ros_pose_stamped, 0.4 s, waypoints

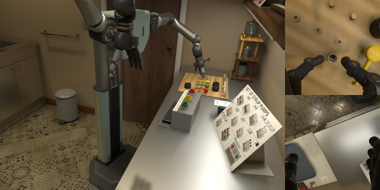R 449 -498 1321, 0 0 -100, 0 100 0, 126, tips 0 -75 145, 23 74 147, 0 74 147, -23 74 147. L 350 664 926, 25 23 -94, 66 -75 0, 31, tips 0 25 145, 23 -98 134, 0 -23 146, -23 -103 129. Base. Camera 974 -1141 1626, -51 74 -44, 82 58 3
right_pose: {position: {x: 0.4488, y: -0.4984, z: 1.3208}, orientation: {x: 0.000, y: -1.000, z: 0.000, w: 0.001}}
right_gripper: {position: 0.1261}
right_thumb: {thumb_x: 0.0000, thumb_y: -0.0753, thumb_z: 0.1451}
right_index: {index_x: 0.0230, index_y: 0.0736, index_z: 0.1467}
right_middle: {middle_x: 0.0000, middle_y: 0.0736, middle_z: 0.1467}
right_ring: {ring_x: -0.0230, ring_y: 0.0736, ring_z: 0.1467}
left_pose: {position: {x: 0.3500, y: 0.6643, z: 0.9257}, orientation: {x: -0.921, y: -0.349, z: -0.161, w: 0.062}}
left_gripper: {position: 0.0307}
left_thumb: {thumb_x: 0.0000, thumb_y: 0.0251, thumb_z: 0.1449}
left_index: {index_x: 0.0230, index_y: -0.0975, index_z: 0.1336}
left_middle: {middle_x: 0.0000, middle_y: -0.0233, middle_z: 0.1464}
left_ring: {ring_x: -0.0230, ring_y: -0.1025, ring_z: 0.1291}
base: {forward: 0.0000, left: 0.0000, turn_left: 0.000}

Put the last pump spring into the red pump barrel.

right_pose: {position: {x: 0.4492, y: -0.4982, z: 1.3207}, orientation: {x: 0.000, y: -1.000, z: -0.001, w: 0.001}}
left_pose: {position: {x: 0.3503, y: 0.6647, z: 0.9066}, orientation: {x: -0.921, y: -0.349, z: -0.162, w: 0.060}}
left_gripper: {position: 0.0233}
left_thumb: {thumb_x: 0.0000, thumb_y: 0.0202, thumb_z: 0.1449}
left_index: {index_x: 0.0230, index_y: -0.1022, index_z: 0.1289}
left_middle: {middle_x: 0.0000, middle_y: -0.0183, middle_z: 0.1464}
left_ring: {ring_x: -0.0230, ring_y: -0.1019, ring_z: 0.1298}
